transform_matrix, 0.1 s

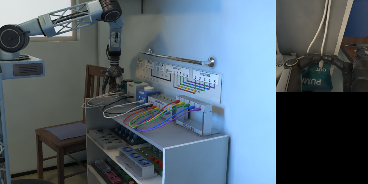R 715 174 44, 0 0 -100, -1 100 0, 0, tips 0 -13 160, 30 115 165, 0 9 162, -30 117 163. Camera -269 -1702 491, 52 83 -21, 85 -53 0
matrix: -1.000 -0.012 0.000 0.715 -0.012 1.000 -0.003 0.174 0.000 -0.003 -1.000 0.044; gripper: 0.000; thumb: 0.000 -0.013 0.160; index: 0.030 0.115 0.165; middle: 0.000 0.009 0.162; ring: -0.030 0.117 0.163

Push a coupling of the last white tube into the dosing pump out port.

matrix: -1.000 -0.011 -0.001 0.713 -0.011 1.000 -0.002 0.173 0.001 -0.002 -1.000 0.045; thumb: 0.000 -0.008 0.157; index: 0.030 0.120 0.161; middle: 0.000 0.001 0.158
